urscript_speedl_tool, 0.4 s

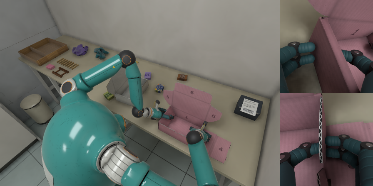R 281 841 466, 41 74 53, 78 2 -63, 0, tips 0 -11 129, 12 5 130, -12 5 130. L 115 823 595, 82 52 23, 47 -39 -80, 35, tips 0 26 130, 12 -26 131, -12 -27 131. Base. Camera 855, -7 71 70, 100 10 0

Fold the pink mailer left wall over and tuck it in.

speedl(in_tool([0.000, 0.000, 0.000, 0.00, 0.00, 0.00]), a=5) # right
rq_move(255) # right
set_thumb([0.000, 0.000, 0.000]) # right
set_index([0.000, 0.000, 0.000]) # right
set_middle([0.000, 0.000, 0.000]) # right
speedl(in_tool([0.001, 0.000, -0.003, 0.00, 0.00, 0.00]), a=5) # left
rq_move(214) # left
set_thumb([0.000, 0.000, 0.000]) # left
set_index([0.000, 0.000, 0.000]) # left
set_middle([0.000, 0.006, 0.000]) # left
set_base([0.000, 0.000, 0.000])
